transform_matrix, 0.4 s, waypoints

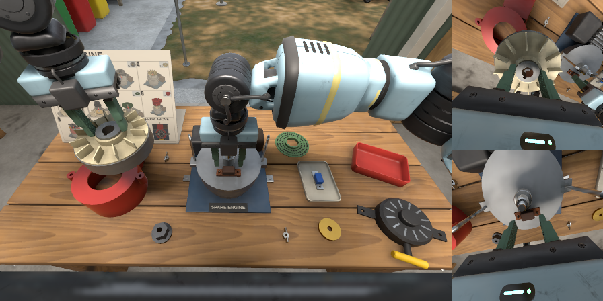R 452 -5 158, -1 -1 -100, -1 -100 1, 46. L 447 230 278, 0 0 -100, 25 -97 0, 48. Base. Head 0 52. Camera 181 1 543, 62 0 -79, 0 -100 0
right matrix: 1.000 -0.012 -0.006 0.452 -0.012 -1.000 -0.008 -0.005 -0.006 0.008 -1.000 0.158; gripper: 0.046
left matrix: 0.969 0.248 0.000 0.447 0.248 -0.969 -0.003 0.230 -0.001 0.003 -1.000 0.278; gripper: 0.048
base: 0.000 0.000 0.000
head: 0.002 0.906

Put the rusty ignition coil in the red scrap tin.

right matrix: 1.000 -0.012 -0.006 0.452 -0.012 -1.000 -0.008 -0.005 -0.006 0.008 -1.000 0.127
left matrix: 0.969 0.248 0.000 0.447 0.248 -0.969 -0.003 0.230 -0.001 0.003 -1.000 0.280; gripper: 0.032
